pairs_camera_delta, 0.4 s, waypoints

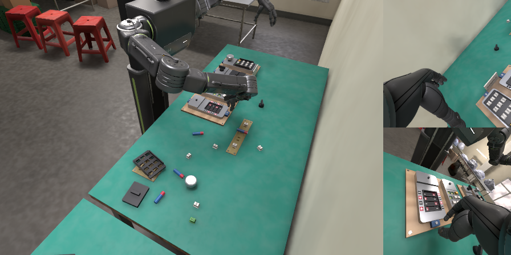R 172 -92 1052, 1 70 72, -24 -69 68, 8, tips 13 25 104, 13 54 105, 6 36 62, -8 34 55, -18 32 50. L 382 -561 1242, -1 70 72, -79 -45 43, 81, tips 13 10 103, 18 -89 104, 3 -90 105, -11 -90 102, -24 -88 86. Base. Camera 763, 0 -70 -72

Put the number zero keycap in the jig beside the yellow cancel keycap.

R: position x=+6 y=+86 z=-78 rotation rx=-0.1 ry=+20.2 rz=+21.3 grip=+1 thumb thumb_x=+0 thumb_y=+0 thumb_z=+0 index index_x=+0 index_y=+0 index_z=+0 middle middle_x=+0 middle_y=+0 middle_z=+0 ring ring_x=+0 ring_y=+0 ring_z=+0 little little_x=+0 little_y=+0 little_z=+0 | L: position x=+0 y=+0 z=+0 | base forward=+0 left=+0 turn_left=+0.0
